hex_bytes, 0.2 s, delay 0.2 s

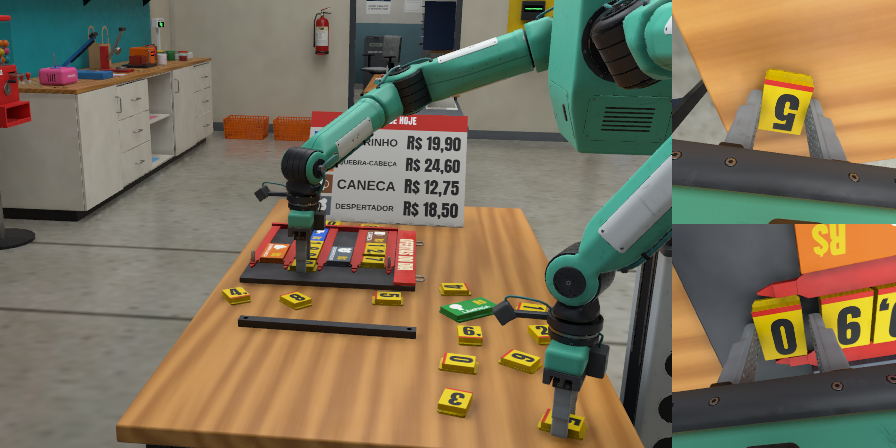R -61 516 1483, 0 100 2, 11 -2 99, 45. L 314 527 890, 0 100 0, 46 0 89, 39. Base. Camera 1403, 0 28 96, 100 -1 0

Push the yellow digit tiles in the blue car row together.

7FE77975D8008008009698AA88B6D57FC7FB7E3BB8800800800
